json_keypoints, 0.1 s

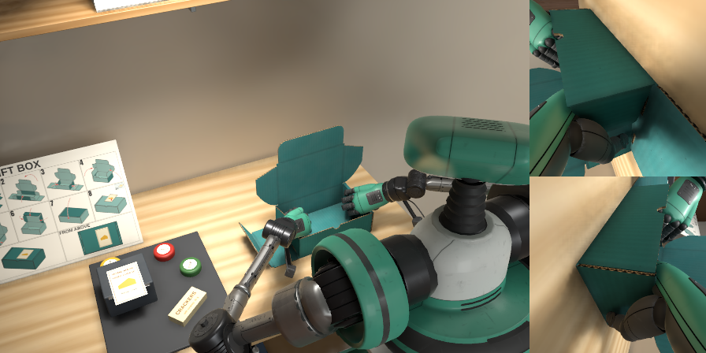R 522 -121 885, 71 -2 -70, 1 100 -1, 5, tips 15 37 124, 21 56 123, 5 57 124, -12 57 121, -28 59 109. L 529 92 883, 77 6 -63, 0 100 9, 0, tips 15 -39 123, 22 -53 126, 3 -50 124, -12 -48 121, -28 -50 109. Base. Camera -448 554 1912, 73 -30 -61, -41 -91 -4
{"right": {"points": [435.9, -119.0, 969.5, 521.4, -133.2, 885.6, 521.7, -108.7, 885.4], "thumb": [14.5, 37.1, 123.9], "index": [20.5, 56.4, 123.4], "middle": [4.6, 56.9, 124.0], "ring": [-11.8, 57.5, 120.8], "little": [-28.0, 59.1, 109.5]}, "left": {"points": [436.6, 85.1, 958.6, 529.3, 101.9, 883.6, 529.3, 82.0, 881.8], "thumb": [14.6, -39.2, 123.4], "index": [22.0, -53.2, 125.6], "middle": [3.1, -50.2, 124.2], "ring": [-12.2, -47.7, 121.0], "little": [-27.7, -49.8, 109.2]}, "base": [0.0, 0.0, 0.000]}

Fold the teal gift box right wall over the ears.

{"right": {"points": [434.4, -121.1, 962.5, 521.9, -130.6, 880.4, 521.8, -110.6, 880.4], "thumb": [14.6, 60.0, 113.9], "index": [20.9, 50.5, 121.3], "middle": [3.9, 53.1, 122.8], "ring": [-11.6, 55.7, 120.0]}, "left": {"points": [436.9, 86.7, 958.2, 528.7, 103.2, 882.1, 528.7, 83.2, 880.4], "thumb": [14.6, -40.2, 123.4], "index": [22.0, -52.2, 125.6], "middle": [4.1, -50.2, 124.2], "ring": [-11.9, -46.2, 120.3], "little": [-27.6, -49.7, 109.2]}}
